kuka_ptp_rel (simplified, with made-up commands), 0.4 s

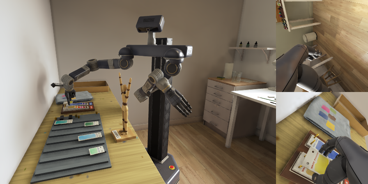R joints 63 83 -104 74 59 -102 134, 425 -520 82, -2 -3 -100, -53 -85 3, 51, tips 15 14 124, 24 80 125, 6 80 125, -10 41 62, -21 40 56. L joints -68 46 81 135 -95 -93 -35, 198 341 186, -70 29 -65, -58 -76 29, 96, tips 15 12 123, 21 -106 124, 4 -106 125, -13 -107 122, -28 -104 102. Torso joints 515. Base. Camera 1054 721 533, -74 -61 -27, -64 77 1

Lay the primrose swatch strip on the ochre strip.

R: PTP_REL {A1 0.68, A2 0.00, A3 0.16, A4 0.14, A5 0.06, A6 0.53, A7 -0.41}
R: GRIP(36.6)
L: PTP_REL {A1 -0.88, A2 -0.02, A3 -0.16, A4 0.38, A5 -0.60, A6 -0.36, A7 0.30}
SET_base({forward 1.4, left 1.4, turn_left 0.13})
